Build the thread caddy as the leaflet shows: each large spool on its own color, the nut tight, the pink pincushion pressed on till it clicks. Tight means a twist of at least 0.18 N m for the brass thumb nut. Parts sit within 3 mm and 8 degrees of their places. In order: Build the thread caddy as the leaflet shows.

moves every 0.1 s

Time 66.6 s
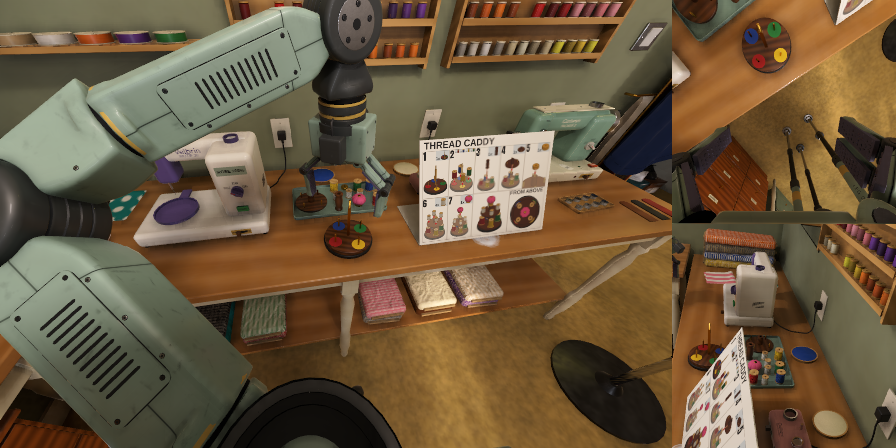C543 R503563334504600502592497461120e429533288

hold
B503497499
B512489497
B523480495
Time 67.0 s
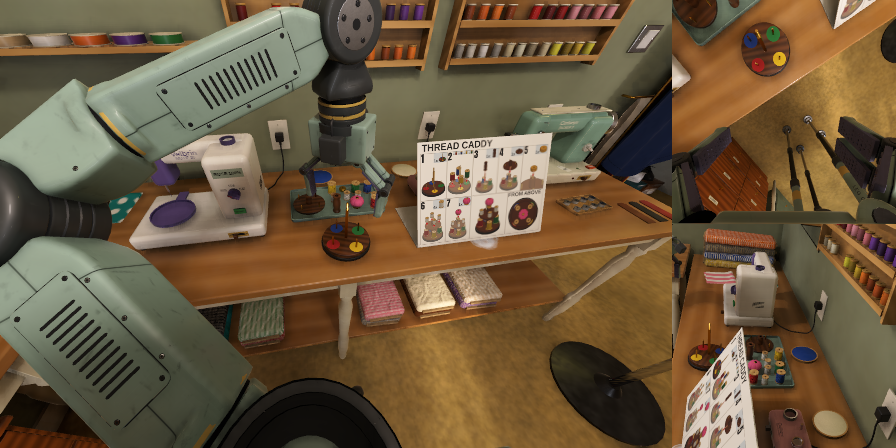C543 R503563334504600502592497461120e428533287

B532472494
B535469493
B534470493
B529474494
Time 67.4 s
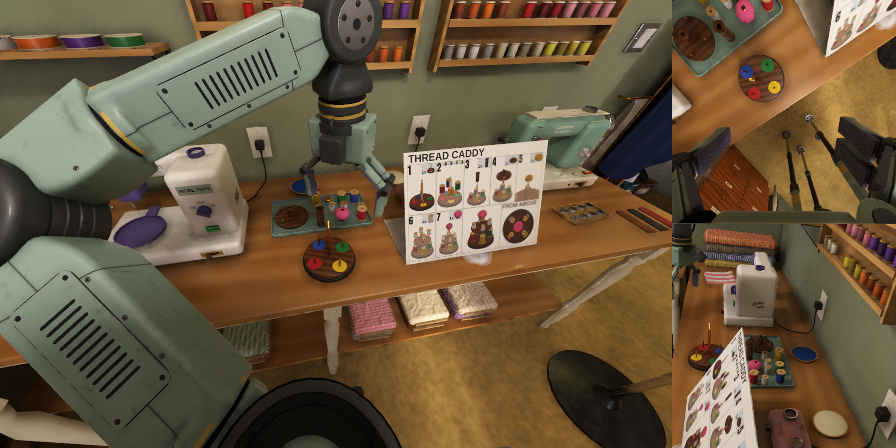C543 R503563334504600502592497461120e427533286

B519482495
B508492498
hold
hold
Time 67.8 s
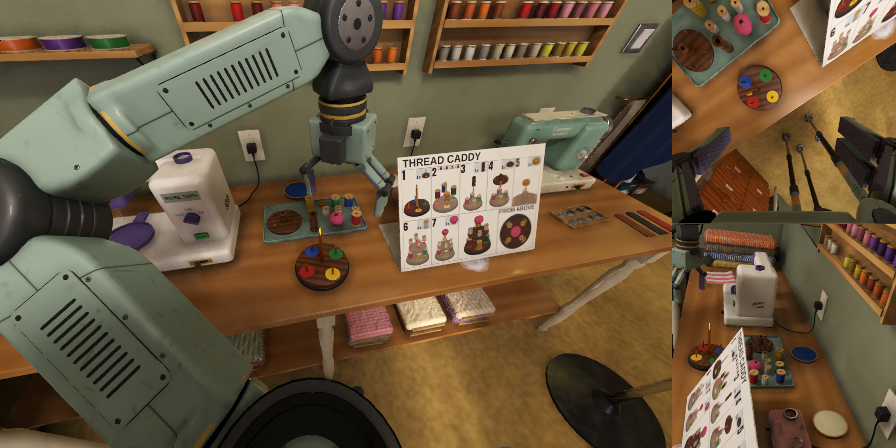C543 R503563334504600502592497461120e429533288

hold
hold
hold
hold
R494508511503498499500
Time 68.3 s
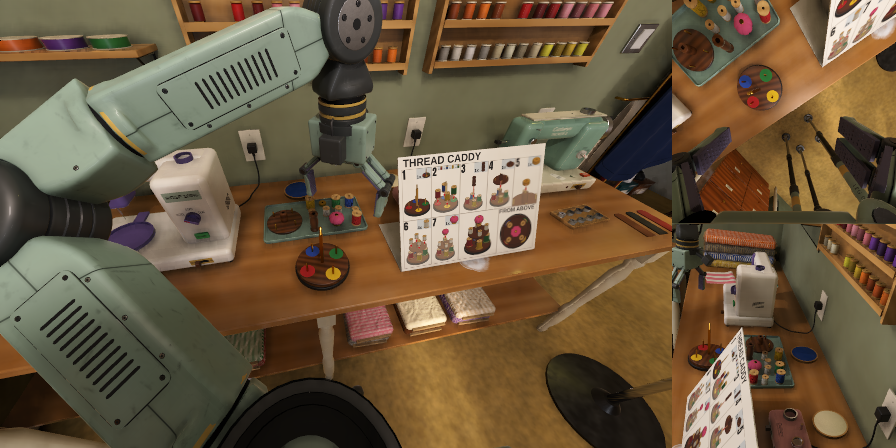C543 R503563334504600502592497461120e429533288

R487517522506496498500
R480524533509495497500
R474528542511494497500
R471526547513493497500
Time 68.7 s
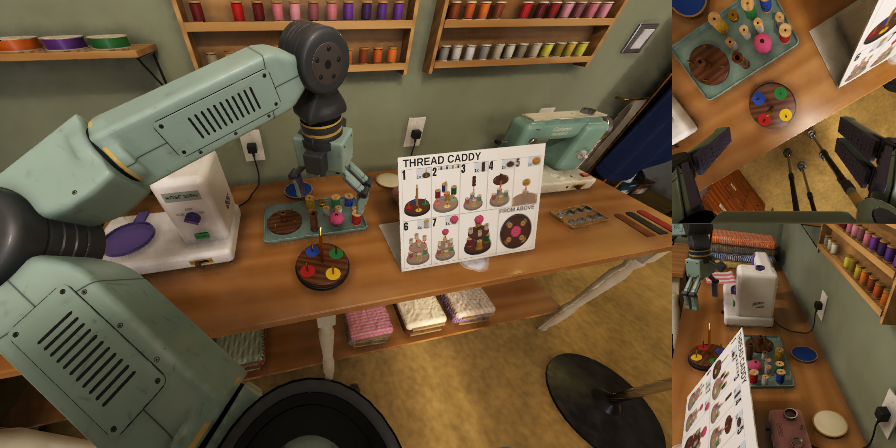C543 R496571345507599512594498466120e423541286

R470523550514492497500
R470518549514492497500
R471514547514492498500
R476511539512493499500
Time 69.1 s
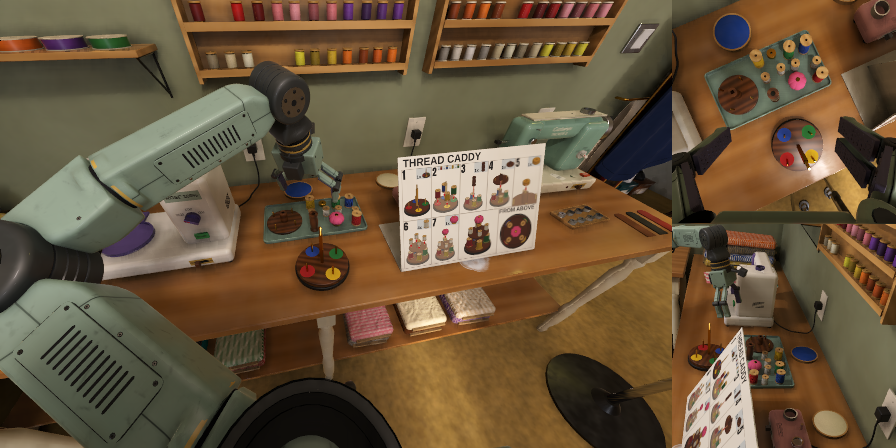C543 R482581369508594534598499479120e418549284

R483507527509495499500
R492503514
R497501505502499500500
hold
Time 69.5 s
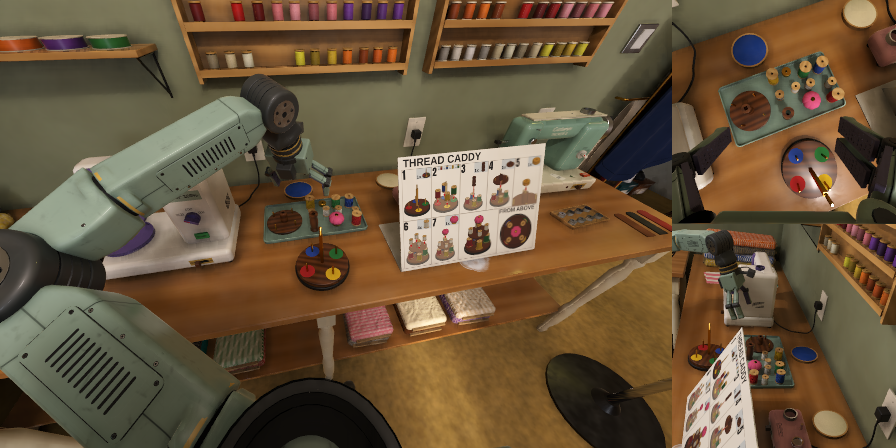C543 R477583376507591541599500483120e417552284

hold
R514503505501501500482
R529508512501501500460
R543514518500502500460
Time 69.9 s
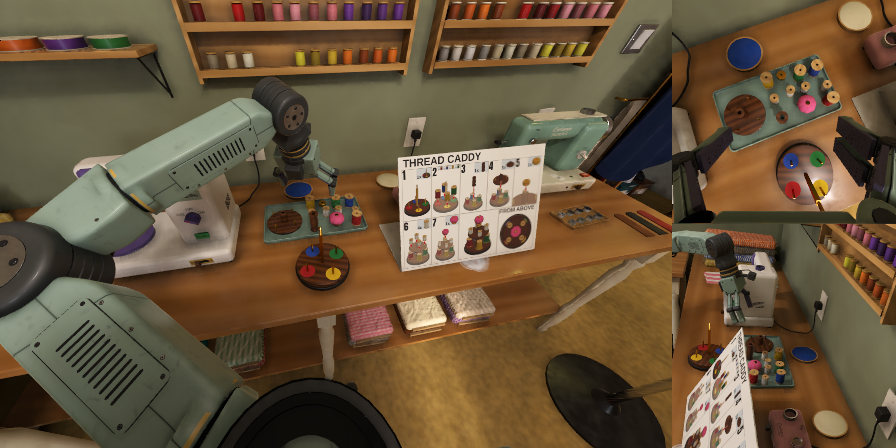C543 R483585379508591542598500482114e420551288

R550517521500503500460e525502539
R554519522500503500460e529504541
R554521522501503500460e531505539
R544525518501502500460
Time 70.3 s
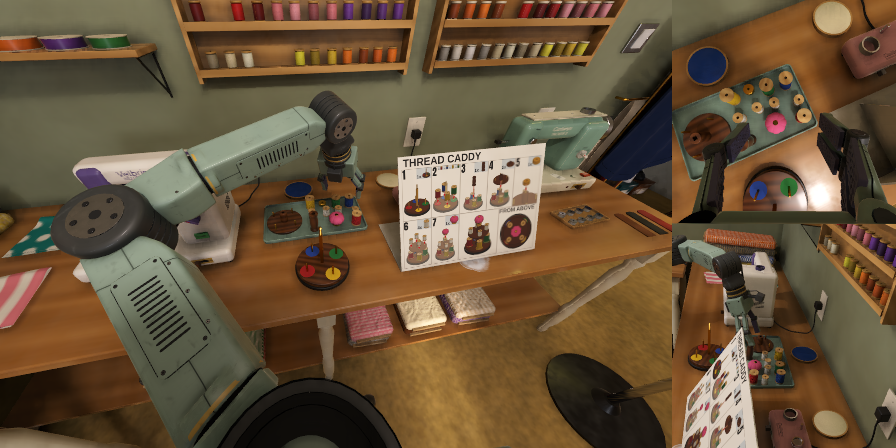C543 R506593388509591541598500478080e432552305

R533529513501501499460
R519530507500501499500
R506526503
R500516500
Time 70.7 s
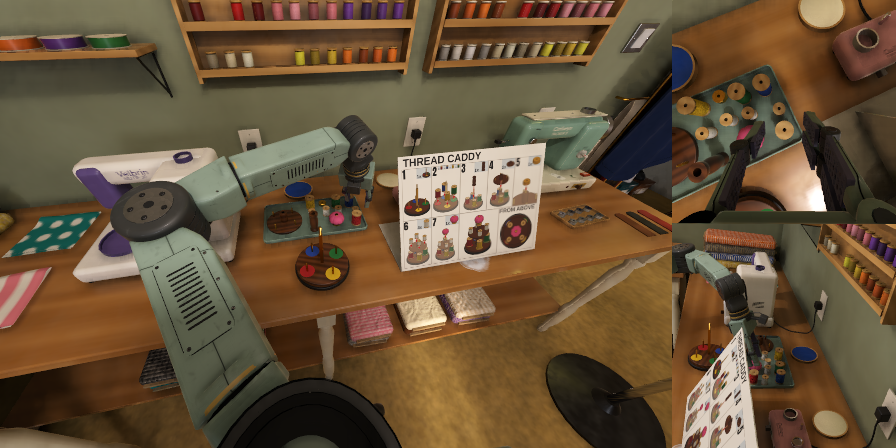C543 R515605392510591541597500477043e437557312

hold
hold
hold
R501511500
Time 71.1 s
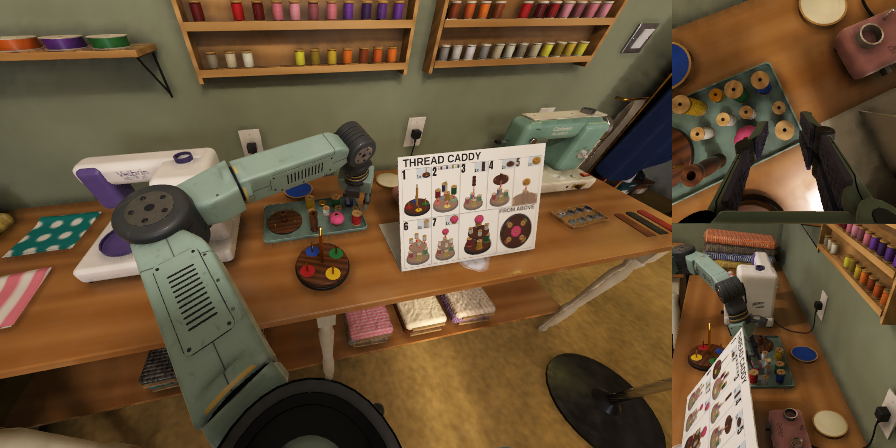C543 R515607392510591541597500477040e437558312

R501523500
R501527500
R501525500
R500519500
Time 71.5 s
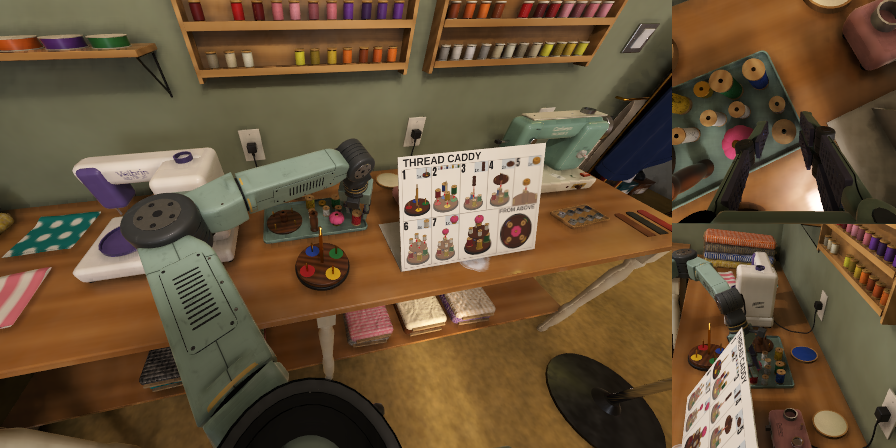C543 R515616392510591541597500477040e437563313

R500514500
R500507500
R500502499
hold
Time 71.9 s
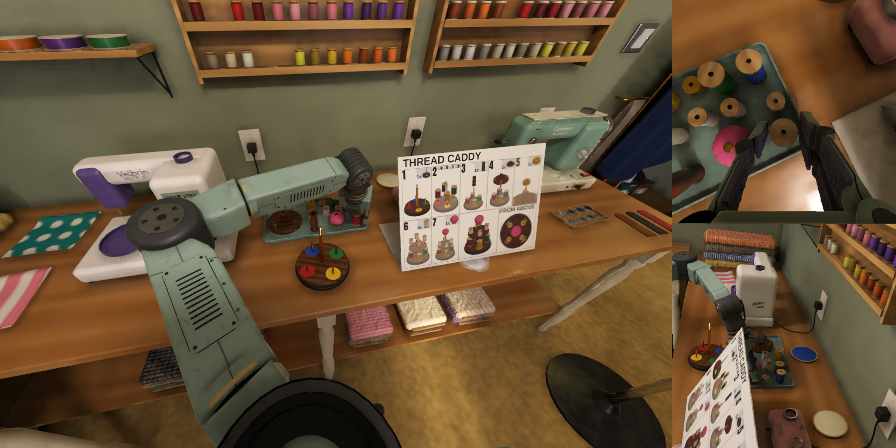C543 R515621392510591541597500477040e436565313

R499500500500500500460
hold
hold
hold
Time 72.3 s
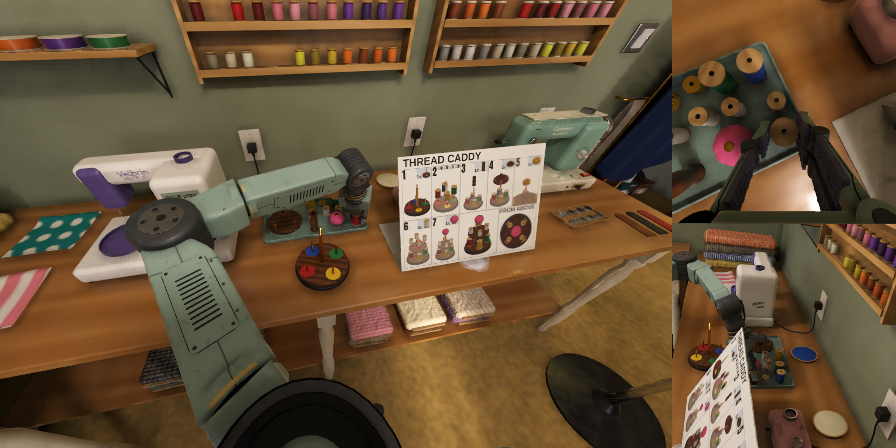C543 R515621392510591541597500477031e436565313

hold
hold
hold
hold
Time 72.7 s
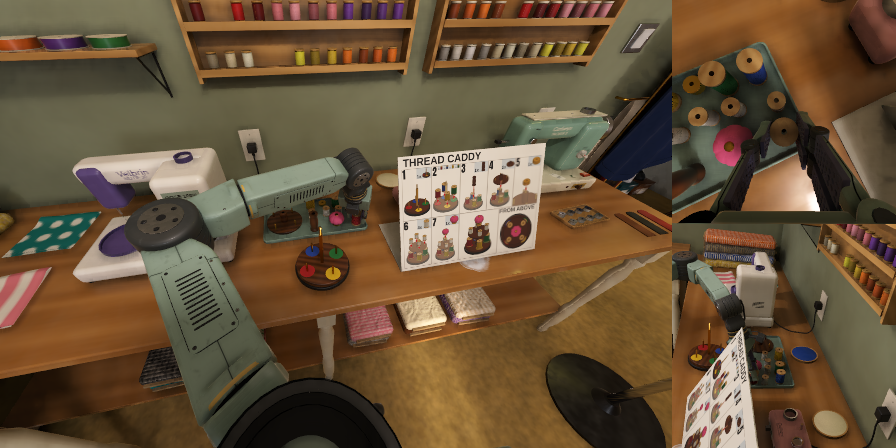C543 R515621392510591541597500477031e436565313

R500484500
R500469499
R499465493500501500500
R498470486500503500500
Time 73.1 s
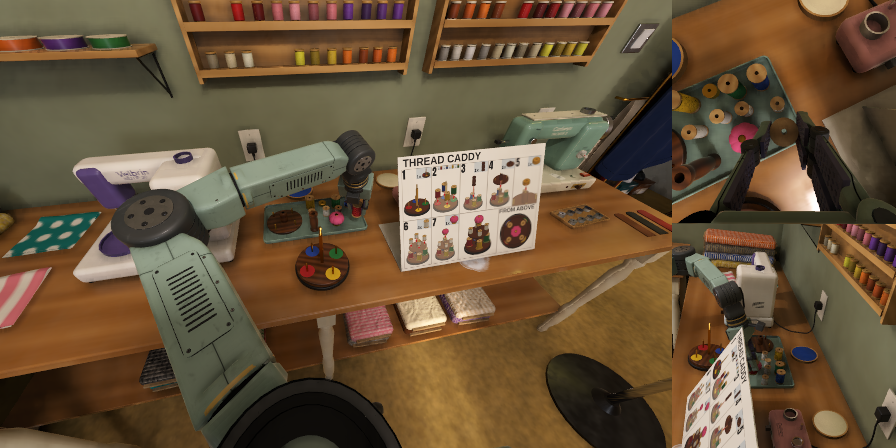C543 R515609390511590541597500476031e436560312

R495472469500506500500
R493475452500508500500
R490479441500509500500
R487482438499511500500e470501462
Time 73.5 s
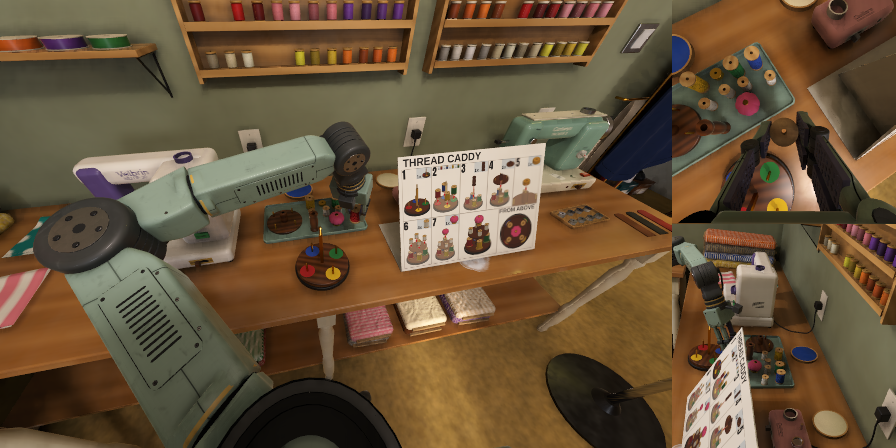C543 R512599369515590541593500464031e427555300

R484485437499512500500
R481487438499512500500
R476490442499513500500
R470494451498514500500
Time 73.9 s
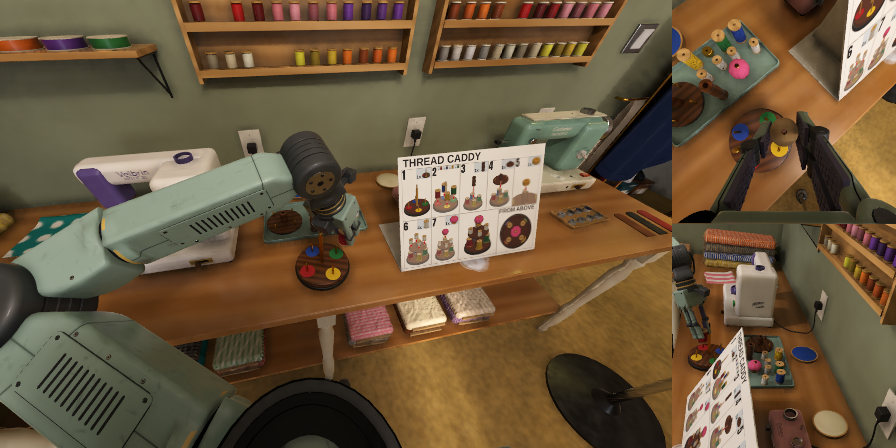C543 R502593343523590537585501447031e414559279

R461501469498513500500
R454508489499512500500
R455517505499511500500
R459524513499509501500
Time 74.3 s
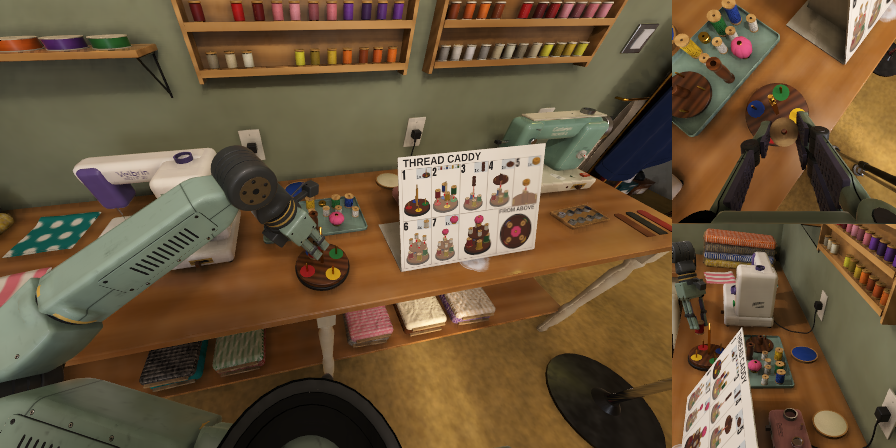C543 R486597338529590532575499434031e407574261

R475527511
R489526505500501501500
R498516501
hold
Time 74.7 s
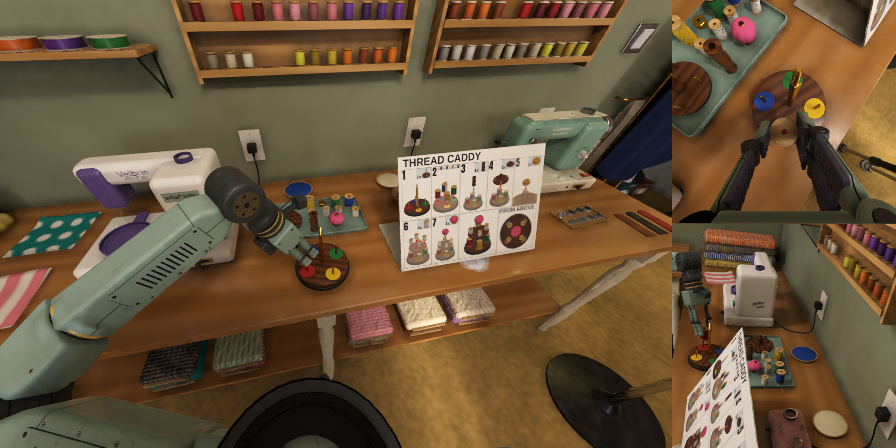C543 R479607341529591531573500431031e406581257

hold
hold
R501500499
R501501498
R501501498
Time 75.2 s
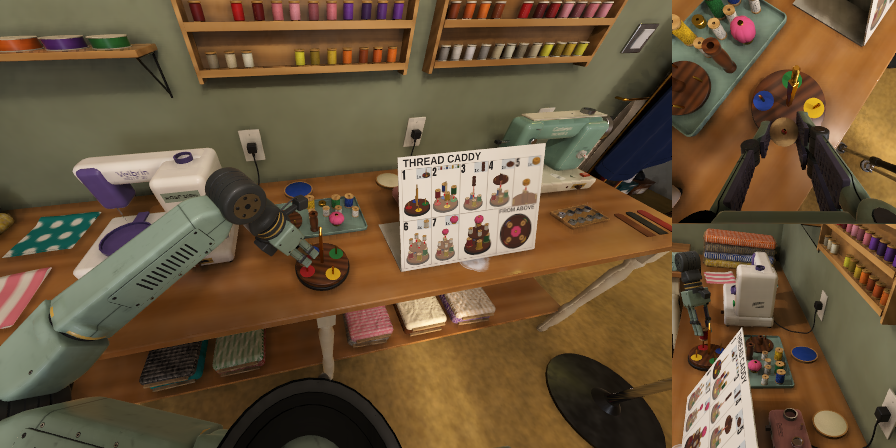C543 R480607341529591531573500431031e406581257

R501501499
R501504499
R500508499
R500514500e501512499
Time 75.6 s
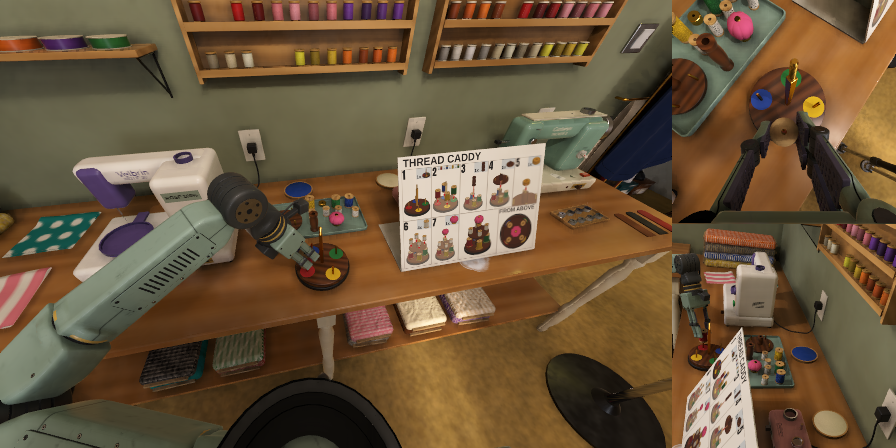C543 R480609340529591531573500431031e406582257

R500519500
R500518500
R500513500
hold
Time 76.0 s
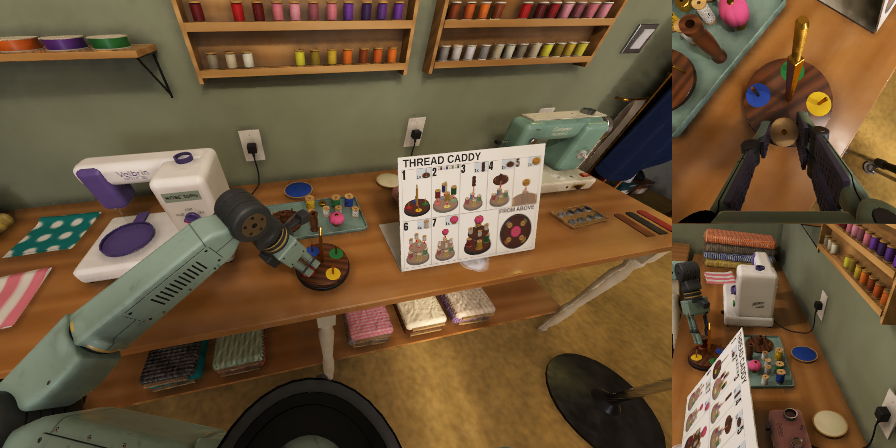C543 R480616340529591531573500431030e406588255

R500502500
R500500500
hold
R500500500500500500510
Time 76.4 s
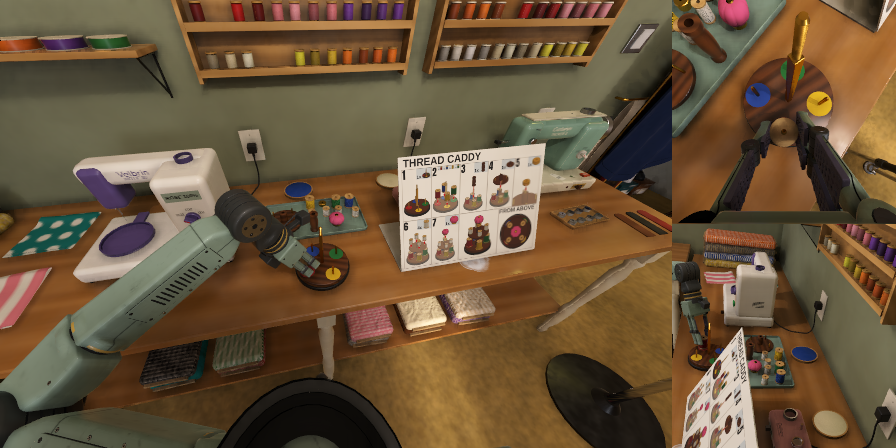C543 R480616340529591531573500431030e406588255

hold
hold
hold
hold
hold
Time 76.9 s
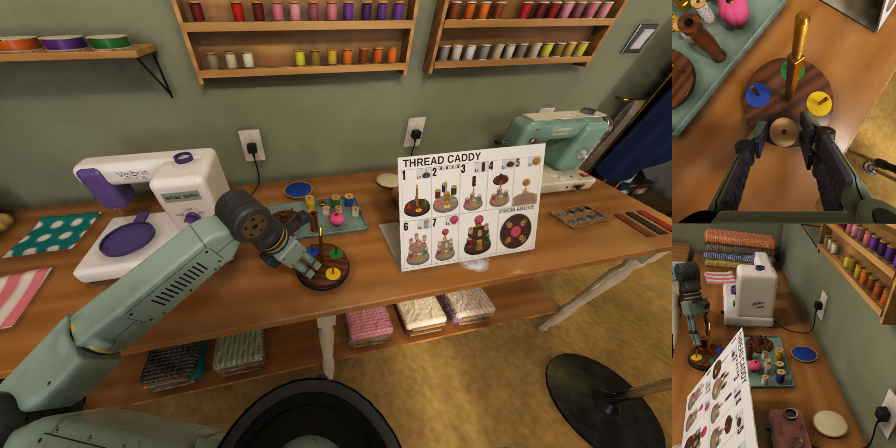C543 R480616340529591531573500431040e406588255

R500486500
R499472501
R497469503500499500500
R493472507500498500500
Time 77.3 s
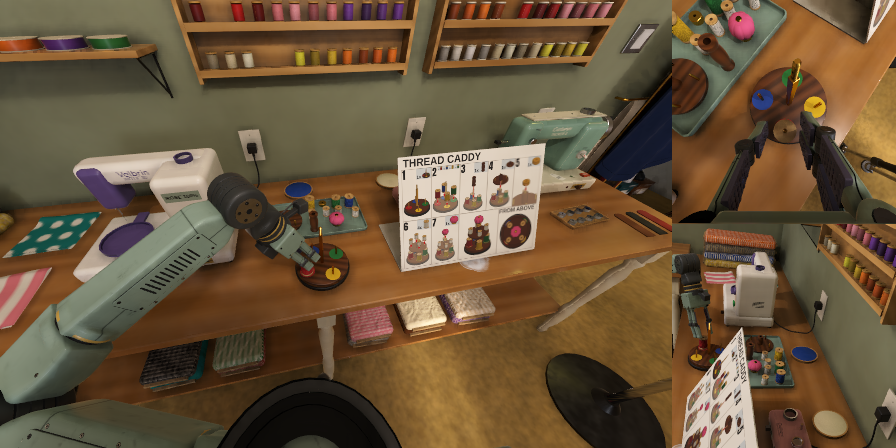C543 R479607341529591531573500432040e406582257

R483478520501493500500
R476483535501489499500
R480489548500485499500
R489494557500482500500
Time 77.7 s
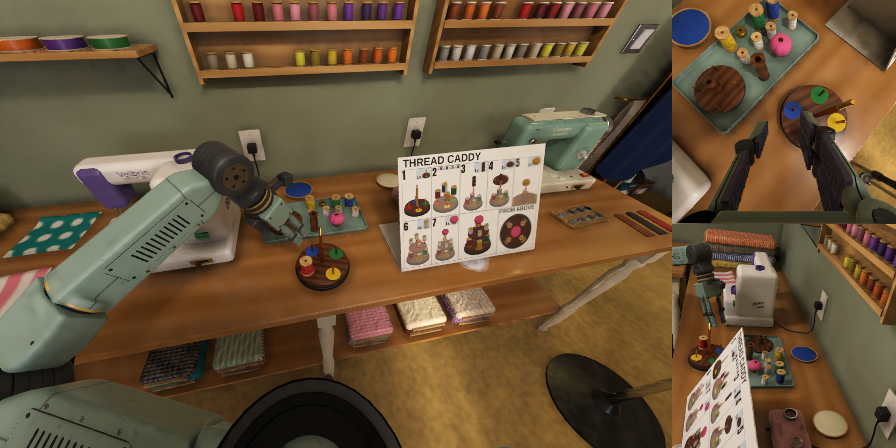C543 R471599355525590535583499444040e407576264

R498498560501481500500
R503499562502480500500
R506500562502480501500e521487549
R508502560501481501500e525489549
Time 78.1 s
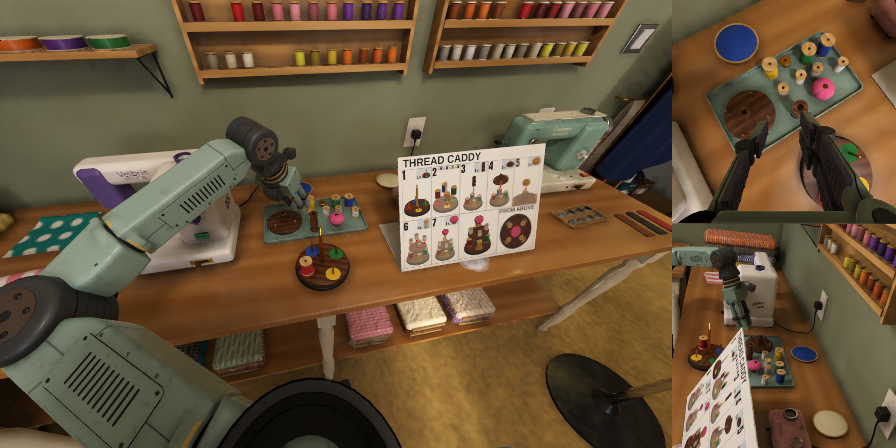C543 R471599381514590541595500469040e414568284

R509505562501480500500
R509507560502481500500
R509511550502484501500
R508516540502487501500
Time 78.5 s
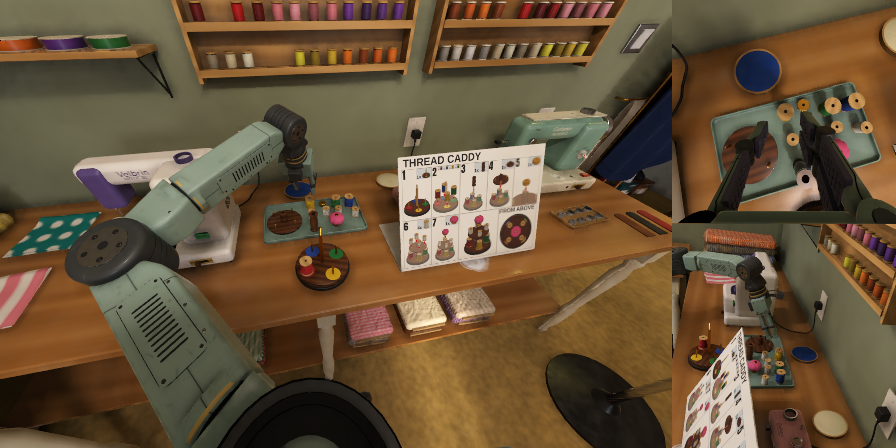C543 R475602406502590543600500495040e427565303

R505521523502492500500
R501523508
R500515502
R500506500
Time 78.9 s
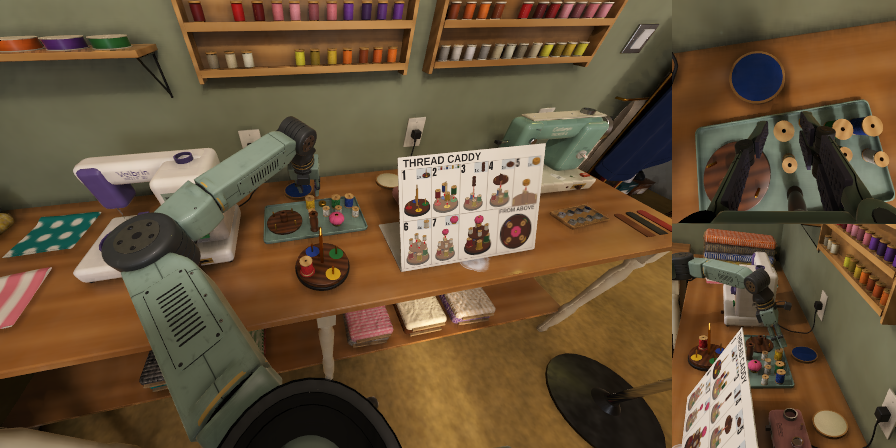C543 R476610412499590545600500502040e430568308

hold
hold
R500509500
R500518499
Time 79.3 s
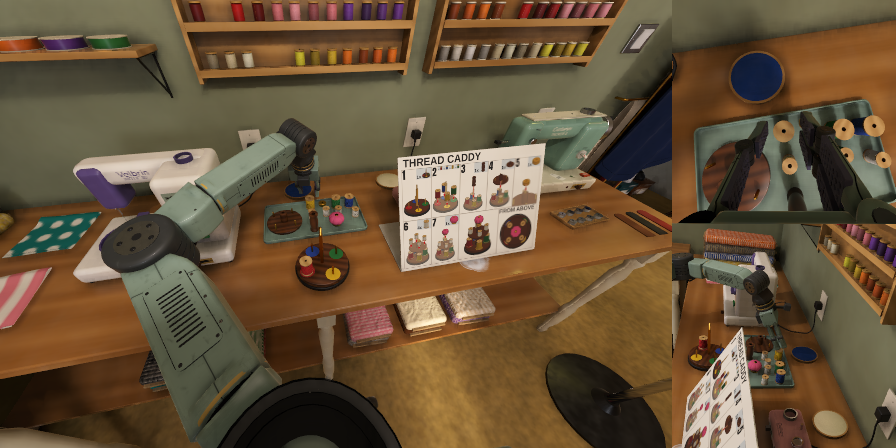C543 R476611412499589545600500502040e430569308

R500522499
R500520500
R500516500
R500511500
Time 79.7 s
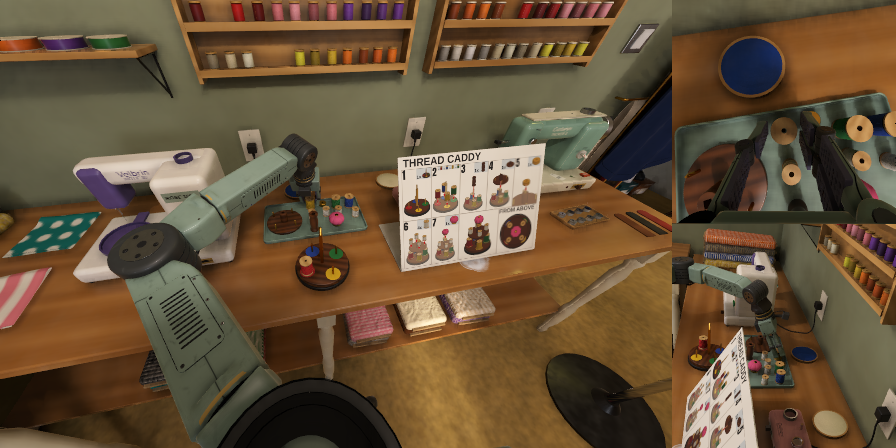C543 R476620412499589545600500502040e429573307

R500506500
hold
hold
R500500500500500500460
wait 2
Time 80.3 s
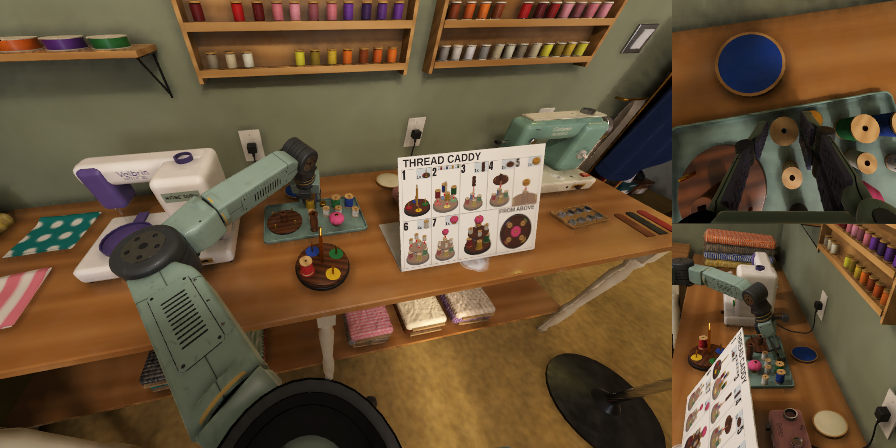C543 R476621412499589545600500502040e429574307

hold
hold
hold
hold
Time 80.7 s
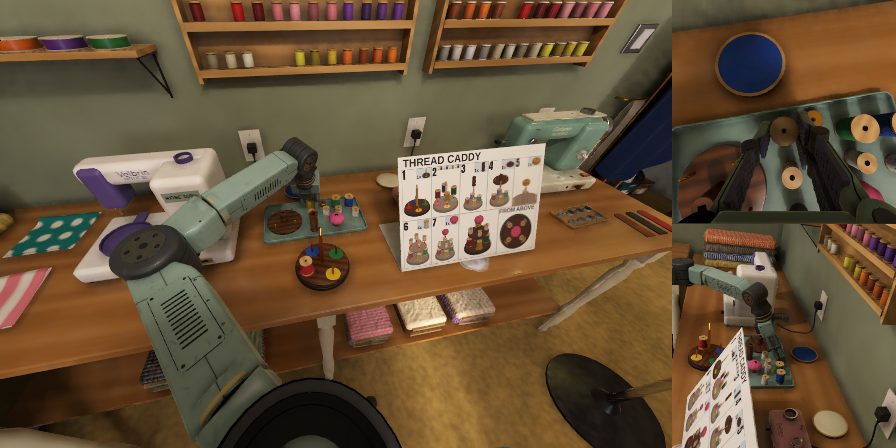C543 R476621412499589545600500502031e429574307

hold
hold
hold
R501485500
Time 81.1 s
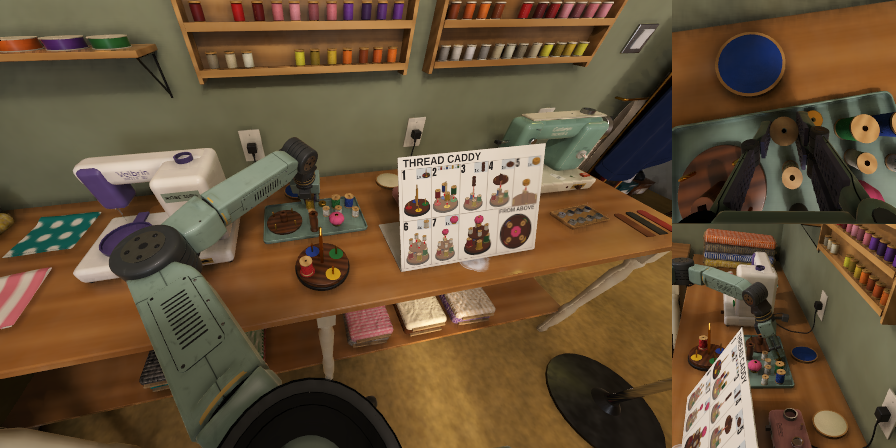C543 R476621412499589545600500502030e429574307

R501471499500499500500
R505465494500496500500
R510469487500492500500
R521472474500485501500
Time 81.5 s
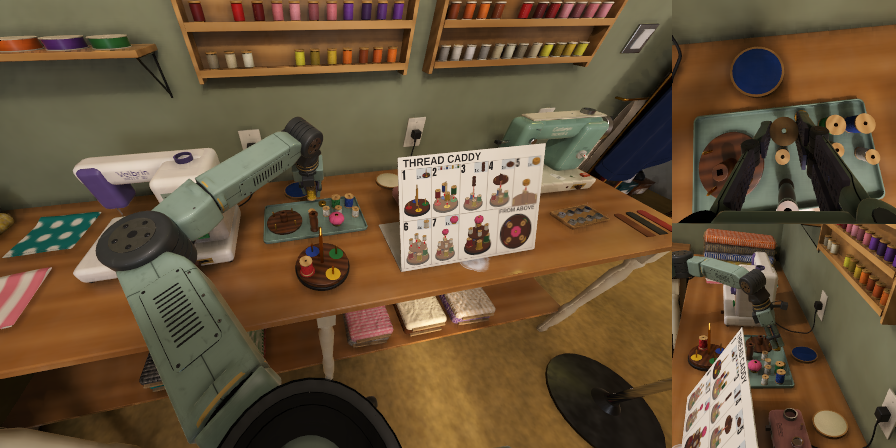C543 R479607407495589545599500512030e430566307

R530473461499478500500
R534477453499474500500
R533482449499473500500
R531485445499473500500e515479507
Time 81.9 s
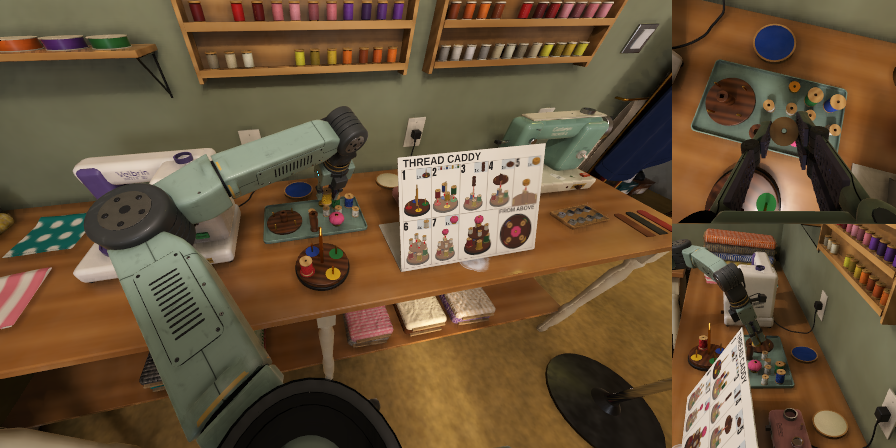C543 R494597386479589540588499548030e434555308

R528487441499473500500e516482508
R522490440498475500500
R517493437498476500500e511474498
R507500437498478500500e505471490
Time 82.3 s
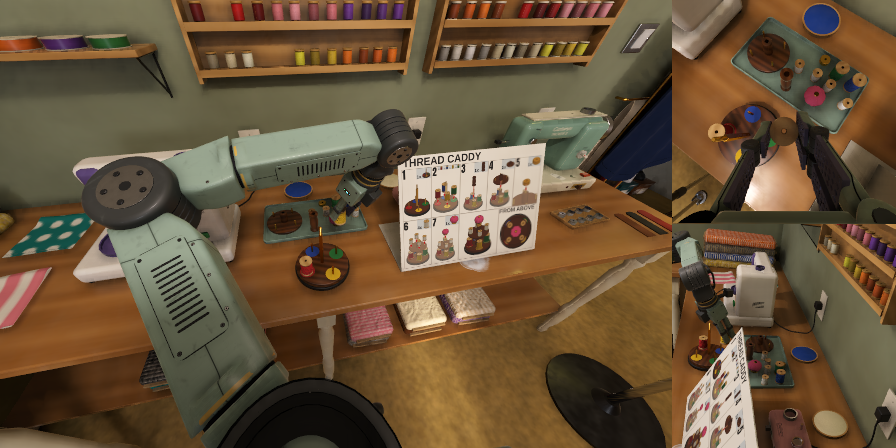C543 R502593364467589532568499573030e439546309

R497507437499480500500e497480486
R490516446499485499500
R487524458498489499500
R490528476498493500500
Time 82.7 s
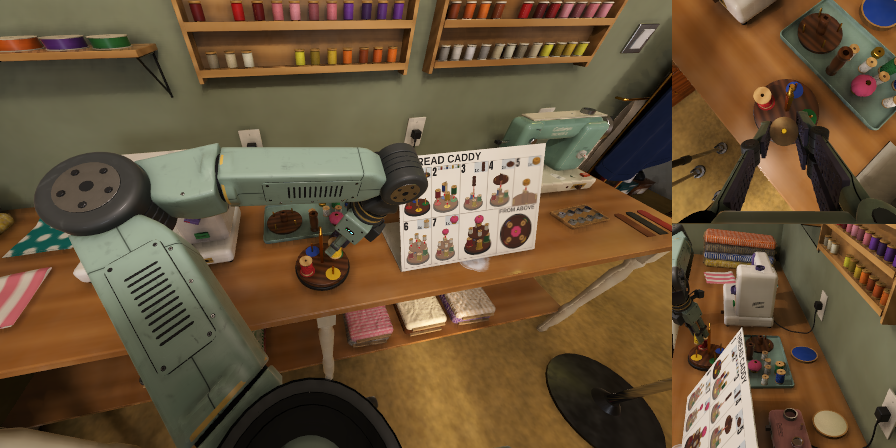C543 R499601339461589523549499587030e436541303

R496527490
R500517498
hold
hold
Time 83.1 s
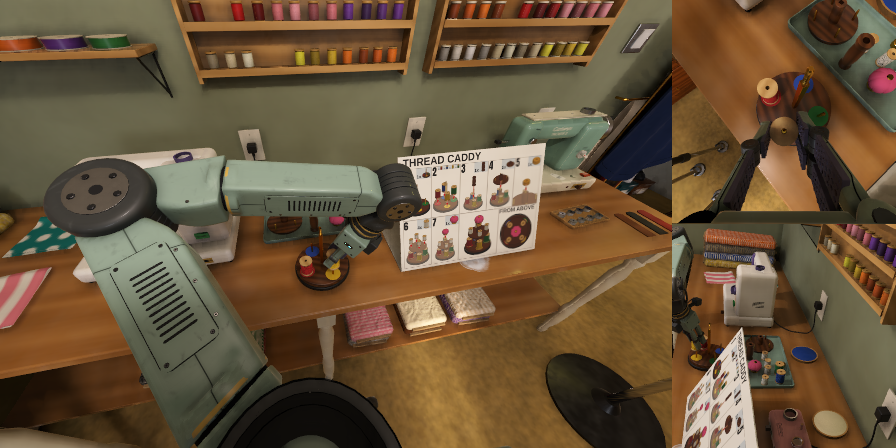C543 R498607338460589521548500588030e435544304

hold
R499501501
R498502502
R499504501
R500507500
